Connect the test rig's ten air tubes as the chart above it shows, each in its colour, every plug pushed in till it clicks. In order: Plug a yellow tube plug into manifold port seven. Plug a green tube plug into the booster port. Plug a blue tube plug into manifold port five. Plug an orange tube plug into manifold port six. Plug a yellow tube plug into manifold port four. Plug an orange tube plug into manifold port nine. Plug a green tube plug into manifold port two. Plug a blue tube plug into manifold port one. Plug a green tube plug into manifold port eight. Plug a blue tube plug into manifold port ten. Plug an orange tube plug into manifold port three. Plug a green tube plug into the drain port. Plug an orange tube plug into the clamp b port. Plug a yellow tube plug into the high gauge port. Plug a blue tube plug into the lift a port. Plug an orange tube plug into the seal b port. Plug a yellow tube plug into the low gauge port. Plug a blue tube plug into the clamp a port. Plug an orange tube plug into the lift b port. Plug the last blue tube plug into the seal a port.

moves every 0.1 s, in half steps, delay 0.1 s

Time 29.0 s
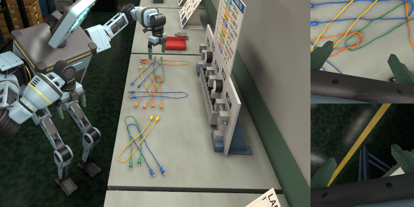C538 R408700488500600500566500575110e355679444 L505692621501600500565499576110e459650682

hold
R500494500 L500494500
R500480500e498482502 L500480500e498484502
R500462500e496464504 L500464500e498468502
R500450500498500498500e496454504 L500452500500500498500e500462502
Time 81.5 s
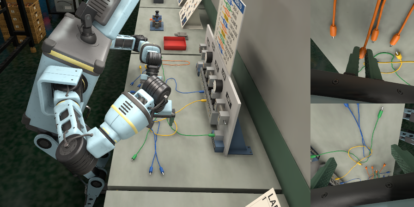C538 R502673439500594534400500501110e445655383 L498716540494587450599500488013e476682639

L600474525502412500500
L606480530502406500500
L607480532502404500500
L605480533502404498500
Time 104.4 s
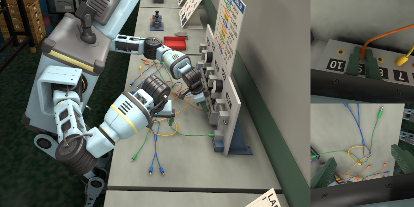C538 R502673439500594534400500501110e445655383 L569715518543590500501500600012e499661579

L500500500
hold
L500500500500502500516
hold
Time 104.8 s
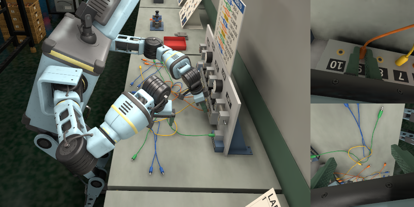C538 R502673439500594534400500501110e445655383 L569715518544590500501500600012e499661580

hold
hold
L498500502
L490490505500498500500e501486512
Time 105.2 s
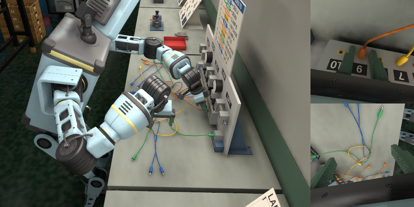C538 R502673439500594534400500501110e445655383 L569715518544590499502500600028e499661580

L479478510500494500500
L462468529500486500500
L448468554500474500500
L440472583500460498500
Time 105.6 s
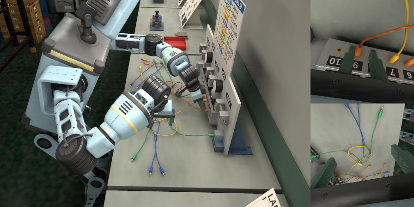C538 R502673439500594534400500501110e445655383 L564711521544590502496500600028e499658585

L435478603500448498500e494480583
L434482613502442500500e488480583
L434484617502440500503e485486575
L436488619502442500500e480494580
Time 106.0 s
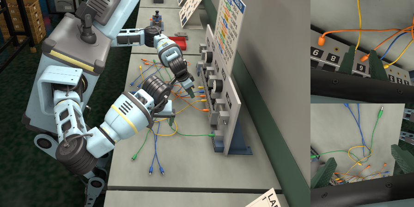C538 R502673440500594534400500501110e445655383 L550706541543589517462501592028e498654603

L443490622504444500500e475496578
L453494626504448500500e470498580
L461498627502452500500e464494583
L467504629502454500500e460492579
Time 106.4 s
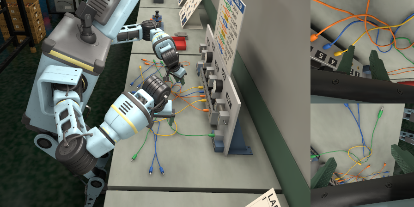C538 R502673439500594534400500501110e445655383 L538704567534588534428501569031e492653621

L471504630502458502500e453496578
L473502630502460502500e447498576
L473504630502460500500
L475504628502458500500
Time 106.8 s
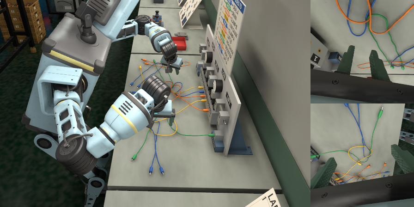C538 R502673439500594534400500501110e445655383 L531704596521588543410500543031e482652639

L475504626502458500500
L473502626502460500500e440502554
L473504626502460500500e437500551
L475506626502460500500e443504542
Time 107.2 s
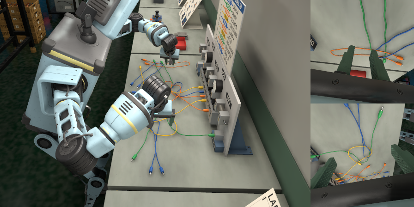C538 R502673439500594534400500501110e445655383 L525705624507587549401501513031e468653653

L475512624502462502500e446506536
L476520612502464502500e456508527
L479522598502468500500e463508521
L485520571502478500500
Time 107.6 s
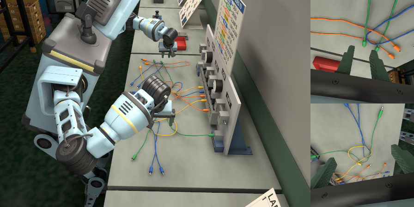C538 R502673440500594534400500501110e445655383 L520708650492587549401500484031e457654661

L491516545500486500500
L497508520
L498502504
L500500498502500500500
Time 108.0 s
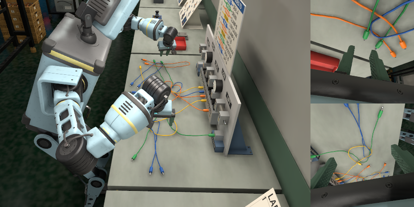C538 R502673440500594534400500501110e445655383 L517711662486587548404500472031e453656662

hold
L500500500
hold
L498506504
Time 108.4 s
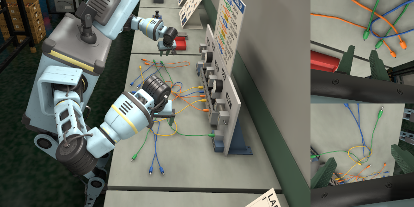C538 R502673439500594534400500501110e445655383 L517711662486586548404500472031e453656662

L497516508500500500495
L493530517500498500500
L491540521
L491544521500498500500
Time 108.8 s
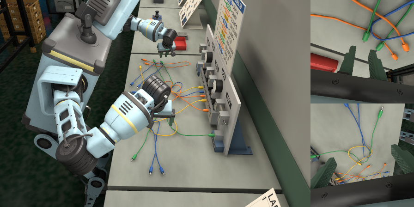C538 R502673439500594534400500501110e445655383 L516716664486586548404500471026e453657663

L493542519
L495538512500498500500
L496530504500498500497
L500522500
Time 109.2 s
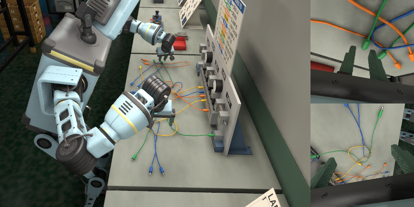C538 R502673440500594534400500501110e445655383 L515725667485586548405500470026e452660663

L500512500
L502506494
L503504490
L503502490
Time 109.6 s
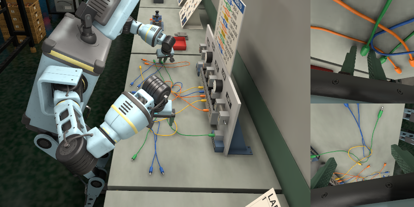C538 R502673440500594534400500501110e445655383 L515727667485586548405500470023e452661663

L501502492500500500494
L498500494
L496500496500500500478
L496500498
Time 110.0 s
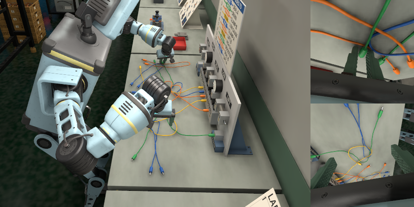C538 R502673439500594534400500501110e445655383 L515728665485586548405500470013e453661663

hold
hold
L500496500
L502480496500504500500e496486502
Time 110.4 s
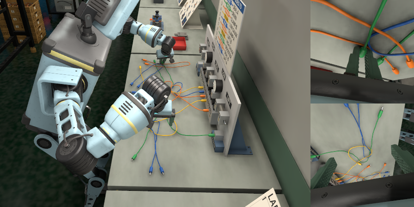C538 R502673439500594534400500501110e445655383 L515728665485586548405500470013e452661663

L505462492500508500500
L515450479500520500500
L523446462498534500500
L536452439498554500500
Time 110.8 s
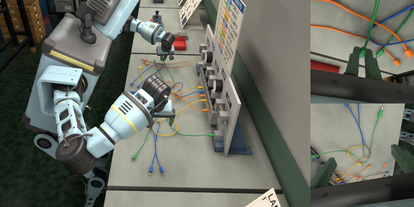C538 R502673440500594534400500501110e445655383 L517719661491586549402500481013e452658663

L546462416500572500500
L555474400500586500500e516486493
L560478389498594498500e521486488
L560480385498596500500e521490488
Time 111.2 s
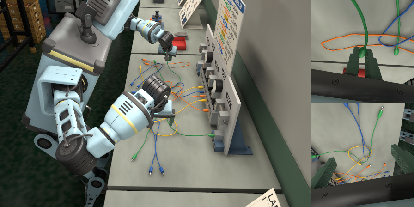C538 R502673439500594534400500501110e445655383 L528711643519587547407500537013e455655662

L560480383498596500500e521492488
L560482387498594498500e525492484
L560486391498588498500e531494480
L564494407498572500500e536498475
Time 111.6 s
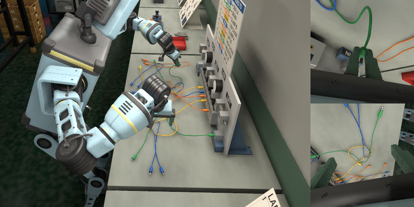C538 R502673440500594534400500501110e445655383 L541707618544587523455500589013e460653659

L567504425498556500500e544500469
L570512445498542498500
L569518461500528498500
L558514474500518498500
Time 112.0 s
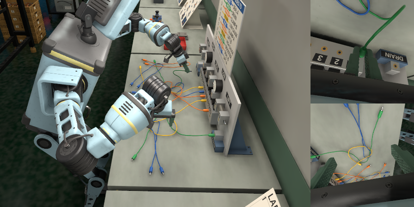C538 R502673439500594534400500501110e445655383 L555708602550587504493500600013e469653652

L541514483500512500500
L524508492
L512504497498502500500
hold
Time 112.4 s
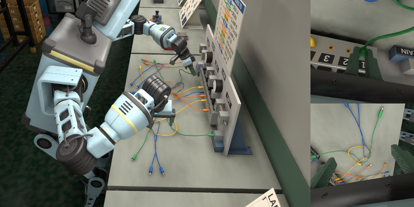C538 R502673439500594534400500501110e445655383 L563710599550587500501500600013e475655646

L500502500500500500500
hold
hold
hold
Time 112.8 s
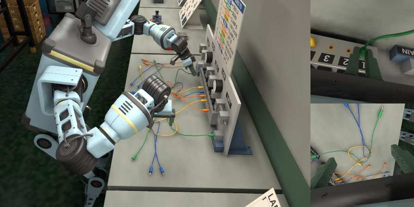C538 R502673439500594534400500501110e445655383 L564711599550587499501500600013e475655646

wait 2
L502502496
L501504492500500498500
L501506492
L501506492500498496500
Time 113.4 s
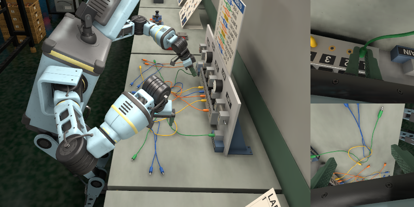C538 R502673439500594534400500501110e445655383 L564711598551586499501500600013e476656646

L501506490
L501506490500500498500
L503504490
L503506490500500498500
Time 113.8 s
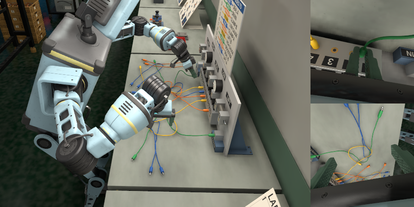C538 R502673439500594534400500501110e445655383 L564713596552585500500500600013e477656645

L501506490500500496500
L501506492500500496500
L501506492
L501506490500500498500
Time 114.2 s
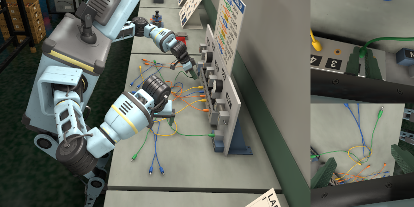C538 R502673439500594534400500501110e445655383 L565714594554584500500500600013e477657644

L503506490500498496500
L503504492
L504504494
L508502495
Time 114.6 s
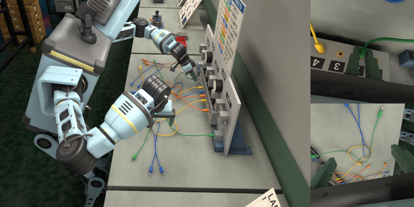C538 R502673439500594534400500501110e445655383 L565715592556583500500500600013e478658643

L510500497e506494494
L510500499e506492494
L512500501
L512500501
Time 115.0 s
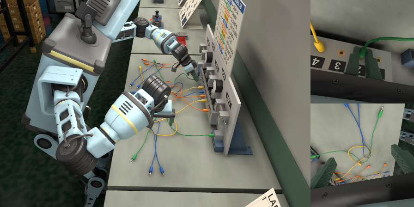C538 R502673439500594534400500501110e445655383 L567715591556583500499500600013e479658642

L512500499
L512500499
L514500501
L516500501
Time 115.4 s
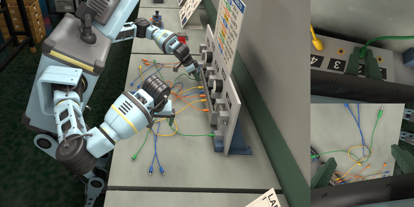C538 R502673440500594534400500501110e445655383 L569715591555583500499500600013e481658640

L518500501
L520500501500500496500
L502502500500500500500
L500500500500500498500
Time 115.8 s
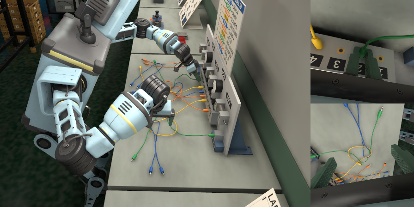C538 R502673440500594534400500501110e445655383 L570715591555584500500500600013e481658639

hold
hold
hold
hold
L498500498500500498500
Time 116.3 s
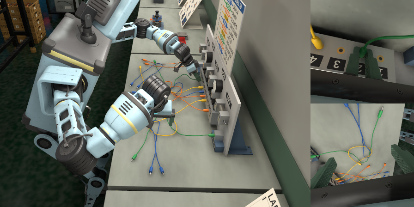C538 R502673439500594534400500501110e445655383 L570715591556583500500500600013e481658640

L494500498
hold
hold
hold
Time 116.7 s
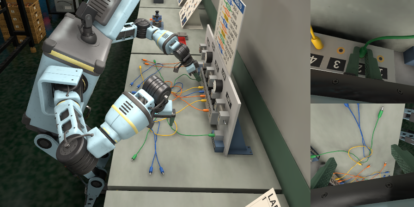C538 R502673439500594534400500501110e445655383 L570715591557582500499500600013e481658640

hold
L498498498
L504498500
L508500499
L512500499
L518500499
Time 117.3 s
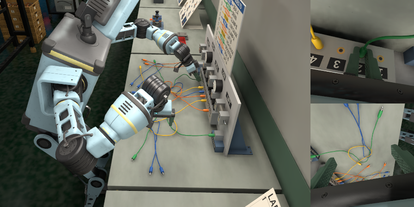C538 R502673440500594534400500501110e445655383 L570715591556583500499500600013e481658640

L520500499
L520500501
L522500500
L524500500
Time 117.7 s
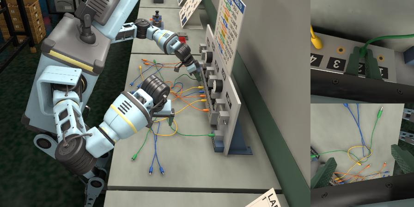C538 R501673440500594534400500501110e445655383 L571715591555584500499500600013e482659639

L504504500500500500500
L506502500500500498500
hold
hold
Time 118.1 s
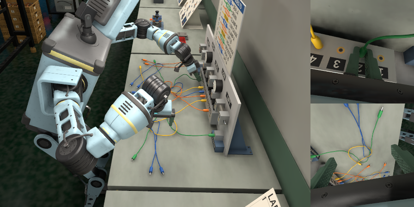C538 R502673440500594534400500501110e445655383 L571715591555584500499500600013e482658639

hold
hold
L504500498500502496500
L500500498
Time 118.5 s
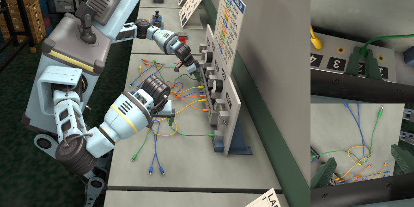C538 R502673440500594534400500501110e445655383 L571715591555584500499500600013e482659639

hold
hold
hold
L500498498500500500516
hold
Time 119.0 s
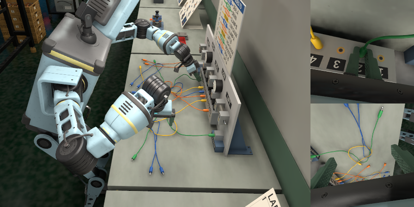C538 R502673440500594534400500501110e445655383 L571715591556583500500500600013e481659640

L498500498
hold
L494496502
L486486501
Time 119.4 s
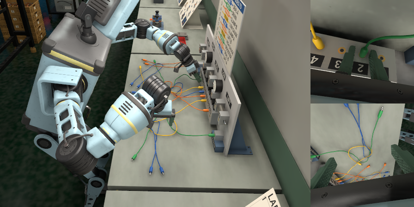C538 R502673439500594534400500501110e445655383 L570715591556583500500500600029e481659640

L466472500498508500500
L442464498500522502500
L418462498500536502500
L400468497500550502500e430482563
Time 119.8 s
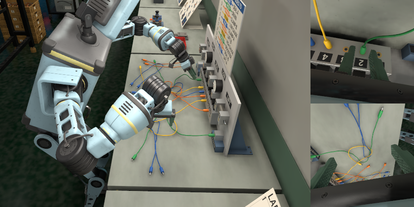C538 R502673439500594534400500501110e445655383 L561709591555583494511500599029e476657646

L389478496500562504500e420486564
L385488494500570504500e420496556
L383498494500576504500e421502548
L383510496500582504500
